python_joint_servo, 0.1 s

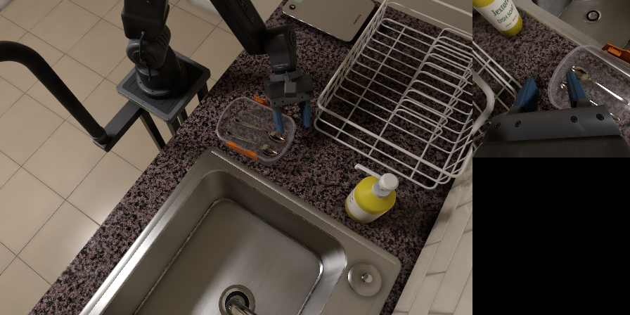R joints -25 12 142 -85 44 -37, 376 33 72, 54 -51 -67, -68 -73 0, 50. Camera 510 -342 788, -25 30 -92, 83 56 -4
arm.servo_j([-0.441, 0.206, 2.473, -1.488, 0.764, -0.646])
arm.gripper.move(0.050)

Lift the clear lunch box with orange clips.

arm.servo_j([-0.436, 0.249, 2.468, -1.524, 0.763, -0.591])
